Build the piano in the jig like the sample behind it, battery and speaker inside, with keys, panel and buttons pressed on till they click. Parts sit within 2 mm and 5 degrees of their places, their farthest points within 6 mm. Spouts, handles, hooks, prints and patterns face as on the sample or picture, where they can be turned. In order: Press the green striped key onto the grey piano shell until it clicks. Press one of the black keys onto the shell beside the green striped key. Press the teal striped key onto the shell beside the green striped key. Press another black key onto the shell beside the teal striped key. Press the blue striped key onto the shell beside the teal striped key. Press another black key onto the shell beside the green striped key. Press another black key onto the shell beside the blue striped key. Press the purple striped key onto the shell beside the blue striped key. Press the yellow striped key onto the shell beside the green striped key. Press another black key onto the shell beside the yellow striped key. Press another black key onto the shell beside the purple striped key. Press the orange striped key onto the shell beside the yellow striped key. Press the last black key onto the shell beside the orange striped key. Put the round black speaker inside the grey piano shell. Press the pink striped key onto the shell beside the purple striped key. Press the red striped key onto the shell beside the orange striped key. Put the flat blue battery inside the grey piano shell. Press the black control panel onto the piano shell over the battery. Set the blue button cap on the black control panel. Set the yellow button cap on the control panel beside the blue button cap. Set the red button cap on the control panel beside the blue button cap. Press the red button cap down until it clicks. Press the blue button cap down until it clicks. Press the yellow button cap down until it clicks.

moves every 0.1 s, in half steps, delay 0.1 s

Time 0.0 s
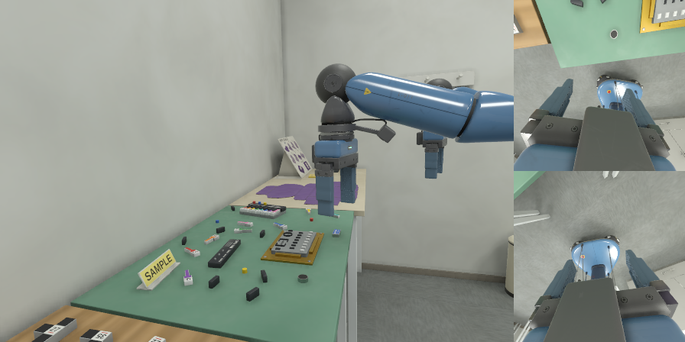C509 R627545470500600500563500578094e697512440 L537545397500600500563500578094e608503366

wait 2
B503500501
B506499502
B508499503
B510499504
B513499505
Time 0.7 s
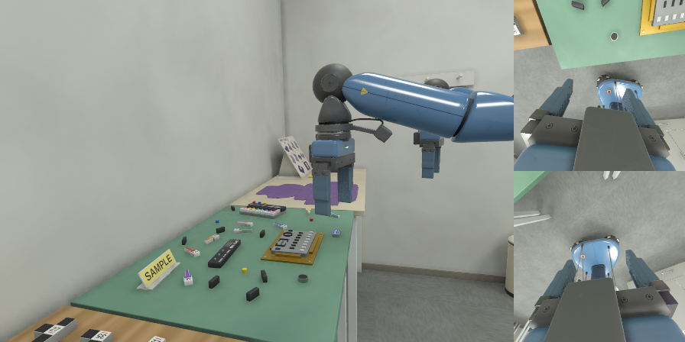C509 R624545471500600500562500578094e695512442 L535545398500600500562500578094e607503367

B515499506
B517499506
L500500500 B520498507
B522498508
B524498509
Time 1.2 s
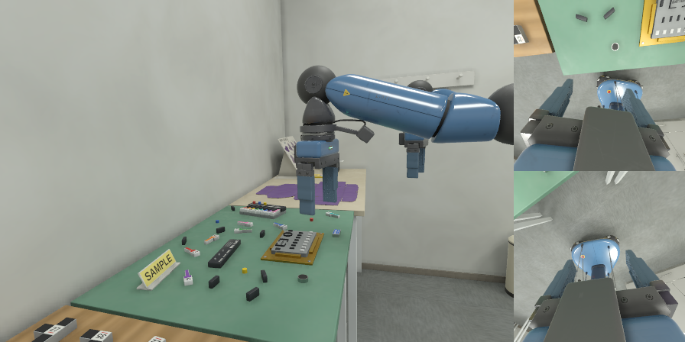C509 R615545476500600500560500580094e687512448 L527545400500600500560500580094e601503371

B526498509
B528497510
B529497511
B530498512
B532498512
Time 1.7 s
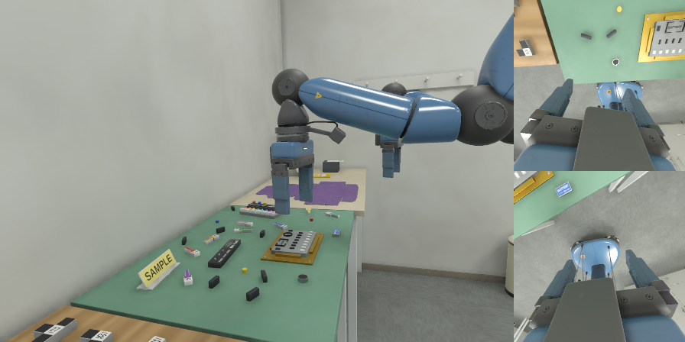C509 R600545483500600500557500582094e673512458 L515545404500600500557500582094e590503377

B533497512
B534497513
B535497514
B537497513
B537497513
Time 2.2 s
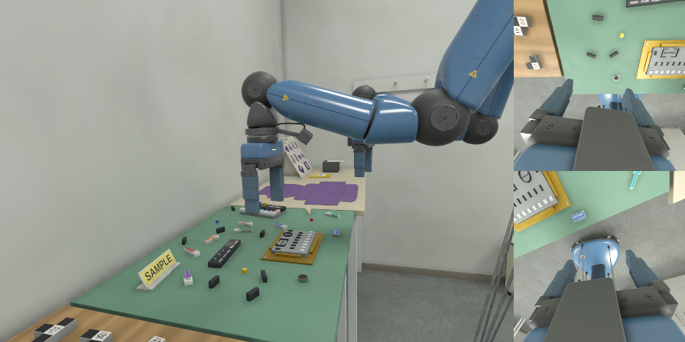C509 R581545491500600500553500585094e656512469 L500545408500600500553500585094e576503385

B537497514
B537497514
B538497514
B538497514
B537497514
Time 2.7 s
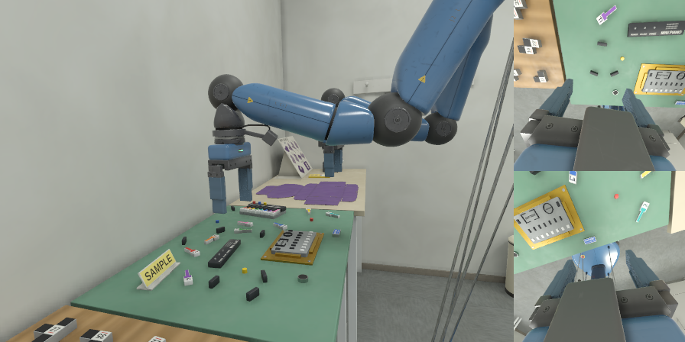C509 R559545499500600500548500588094e635512481 L483545412500600500548500588094e561503393

B536497514
B536497513
B535497513
B534497513
B533497512
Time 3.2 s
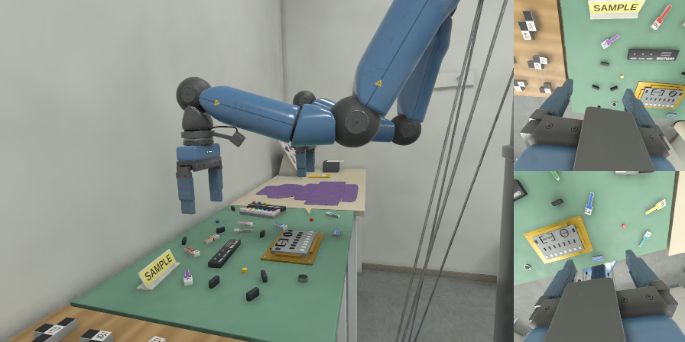C509 R538545505500600500543500590094e615512492 L467545414500600500543500590094e545503399

B532497512
B530498511
B529498511
B527498510
B525498509
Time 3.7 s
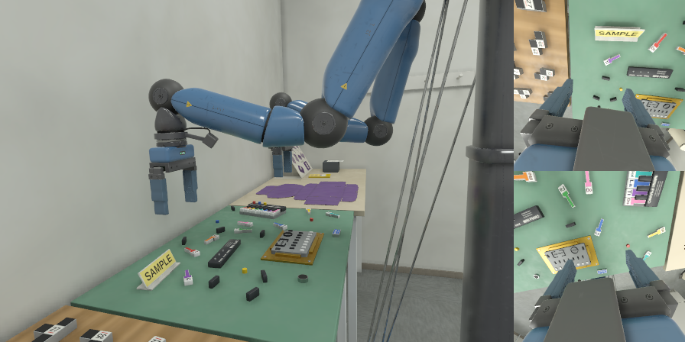C509 R520545510500600500539500592094e597512500 L453545416500600500539500592094e531503404

R502498499 B523498508
B521498508
B519498508
B517498506
B514498505
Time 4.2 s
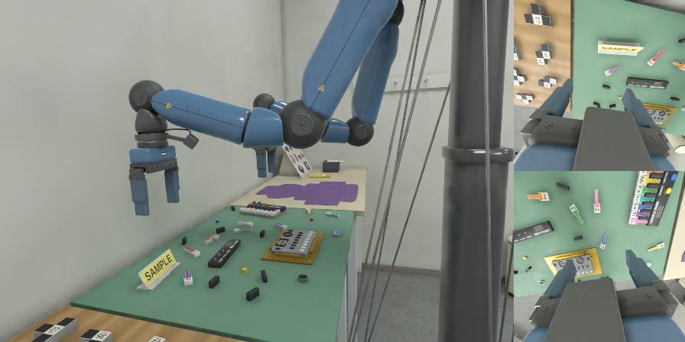C509 R507545513500600500536500593094e584512505 L443545416500600500536500593094e522503408

B512499505
B510500504
B507500502
B504499501
hold
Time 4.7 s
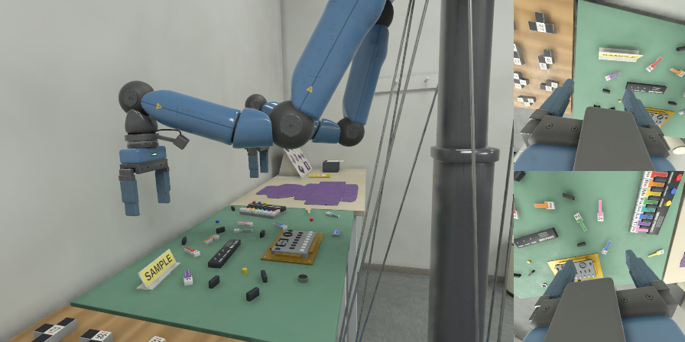C509 R501545514500600500535500594094e577512507 L438545416500600500535500594094e516503409

hold
hold
hold
hold
hold
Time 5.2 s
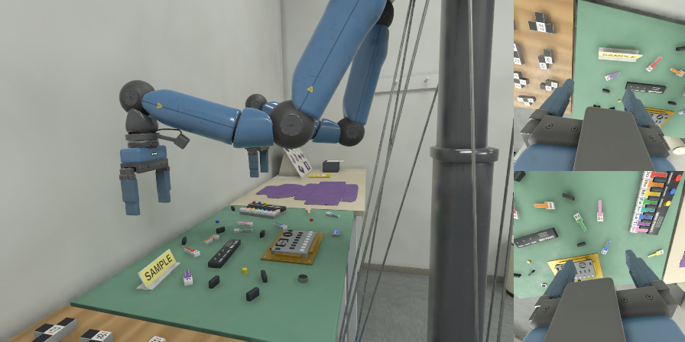C509 R502545514500600500535500594094e577512508 L439545417500600500535500594094e516503409

R500502500 L500502500
R500510500e500512500 L500510500e500512500
R502524500e500526500 L502524500e500526500
R502538500e500536500 L502538500e500538500
R500548500e502540500 L500548500e502540500
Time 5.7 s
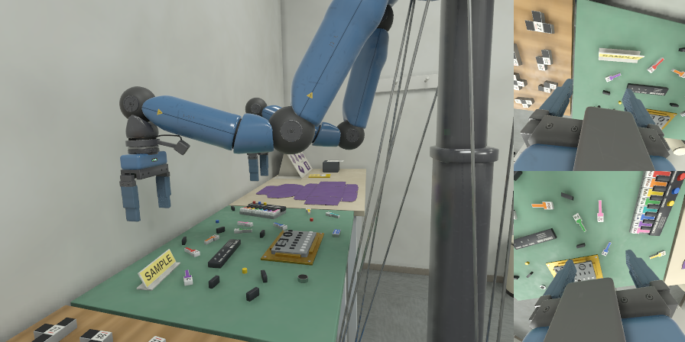C509 R502549514500600500535500594094e577515508 L439549417500600500535500594094e516506409

R498548500e502540500 L498548500e500540500
R500540500e500540500 L498540500e500540500
R500538500e500540500 L500538500e500540500
R500538500e500540500 L502538500e500540500
R500540500e500540500 L502540500e500540500
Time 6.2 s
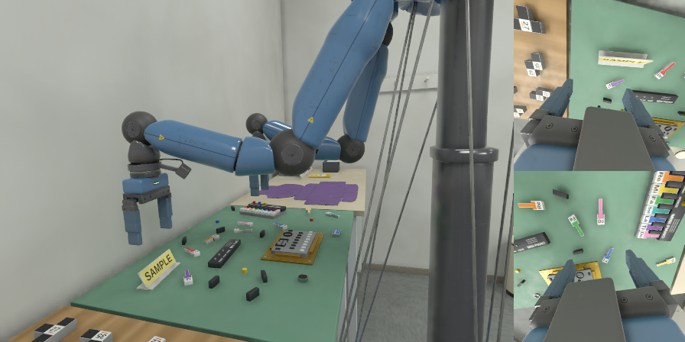C509 R501562514500600500535500594094e578526508 L438562417500600500535500594094e516517409

R500538500e500540500 L500538500e500540500
R500538500e500540500 L500538500e500540500
R500538500e500540500 L500538500e500540500
R500530500e498540500 L500532500e498540500
R502516500e496530501 L500518500e498530500
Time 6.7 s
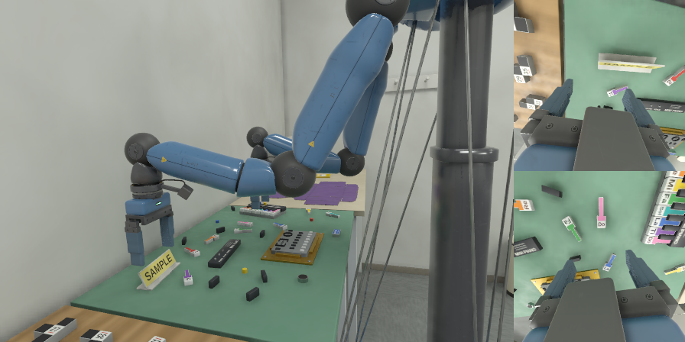C509 R501573514500600500535500594094e577537508 L439573416500600500535500594094e517529409

hold
R500500500
hold
L502500500
hold
R500502500500502500479
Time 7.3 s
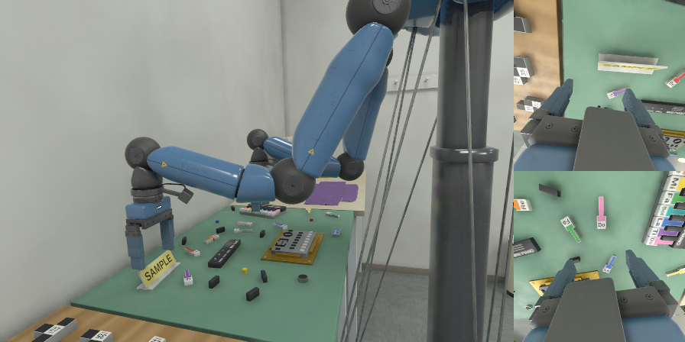C509 R501574514500600500535500594094e577541508 L439574416500600500535500594094e516532409

R498504499500508500500
R490508494500522500500
R481514490500544500500
R472520486500564500500
R465524482500578500500
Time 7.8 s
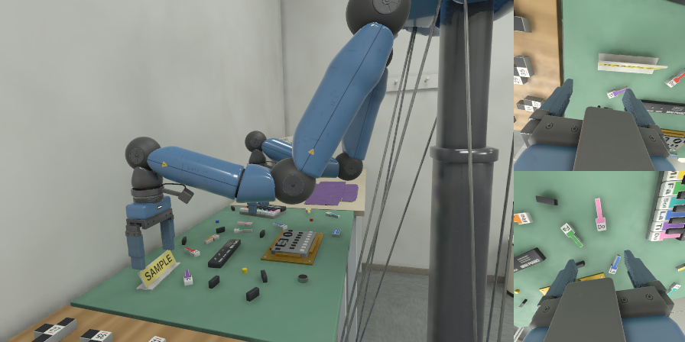C509 R499576513500600500552500585081e575540508 L439574416500600500535500594094e516532409

R460524481500586500500
R460522481500590500500
R463524482500584502500
R469530483500574502500
R476528487498558500500
